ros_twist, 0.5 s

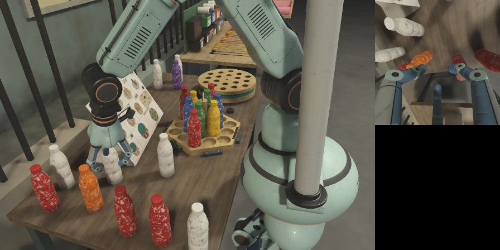R 426 236 235, 19 -8 -98, -70 69 -20, 50, tips 0 -33 146, 29 16 147, -28 16 146. Base. Camera 2 723 724, 30 -79 -54, -94 -33 -4

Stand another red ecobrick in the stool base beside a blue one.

twist: {linear: {x: 0.000, y: 0.000, z: 0.000}, angular: {x: 0.00, y: 0.00, z: 0.00}}
gripper: {position: 0.050}
thumb: {thumb_x: 0.000, thumb_y: 0.000, thumb_z: 0.000}
index: {index_x: 0.000, index_y: 0.000, index_z: 0.000}
middle: {middle_x: 0.000, middle_y: 0.000, middle_z: 0.000}
cmd_vel: {linear: {x: 0.000, y: 0.014}, angular: {z: 0.000}}
